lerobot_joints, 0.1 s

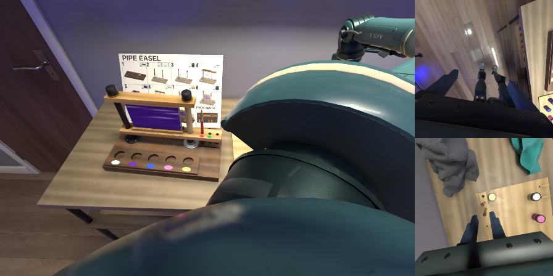R joints 75 122 -95 66 -90 77 -87, 1 -790 213, -22 -14 -97, -54 84 0, 26. L joints 105 50 -87 119 -75 98 -110, 376 180 337, 0 0 -100, 0 -100 0, 110. Torso joints 507. Base. Head -56 48. Camera 73 -65 592, 37 -55 -74, -83 -56 0
{"right_j1.pos": 74.7, "right_j2.pos": 121.8, "right_j3.pos": -95.5, "right_j4.pos": 65.9, "right_j5.pos": -90.1, "right_j6.pos": 77.1, "right_j7.pos": -87.3, "right_grip.pos": 24, "left_j1.pos": 104.6, "left_j2.pos": 49.7, "left_j3.pos": -86.5, "left_j4.pos": 118.7, "left_j5.pos": -74.6, "left_j6.pos": 98.1, "left_j7.pos": -109.5, "left_grip.pos": 100, "t1.pos": 506.5, "forward.pos": 0.0, "left.pos": 0.0, "turn_left.pos": 0.0, "pan.pos": -55.9, "tilt.pos": 48.2}

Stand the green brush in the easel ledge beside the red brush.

{"right_j1.pos": 75.0, "right_j2.pos": 121.6, "right_j3.pos": -96.3, "right_j4.pos": 65.9, "right_j5.pos": -90.0, "right_j6.pos": 76.6, "right_j7.pos": -87.1, "right_grip.pos": 24, "left_j1.pos": 104.6, "left_j2.pos": 49.7, "left_j3.pos": -86.5, "left_j4.pos": 118.7, "left_j5.pos": -74.6, "left_j6.pos": 98.1, "left_j7.pos": -109.5, "left_grip.pos": 100, "t1.pos": 506.4, "forward.pos": 0.1, "left.pos": 0.0, "turn_left.pos": 0.0, "pan.pos": -55.9, "tilt.pos": 48.2}
